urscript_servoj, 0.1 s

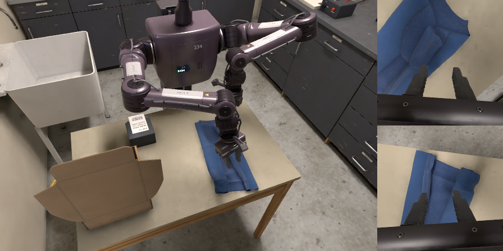R joints 96 12 -94 81 -75 -3 147, 548 39 928, 22 15 -96, 24 -97 -9, 40. L joints 120 42 -112 142 -72 13 41, 300 137 931, 0 0 -100, -55 84 0, 40. Torso joints 683. Base. Camera 1023 -309 1759, -64 22 -74, 32 95 0
servoj([1.6724, 0.2031, -1.6432, 1.4210, -1.3130, -0.0547, 2.5590]) # right
rq_move(162) # right
servoj([2.0951, 0.7319, -1.9507, 2.4772, -1.2601, 0.2189, 0.7163]) # left
rq_move(163) # left
set_torso([0.683])
set_base([0.000, 0.000, 0.0000])

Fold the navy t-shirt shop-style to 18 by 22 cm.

servoj([1.7023, 0.2121, -1.7022, 1.3987, -1.2733, 0.0186, 2.4279]) # right
servoj([2.0978, 0.6991, -2.0006, 2.3489, -1.2467, 0.2324, 0.6972]) # left
set_base([0.000, 0.000, -0.0006])
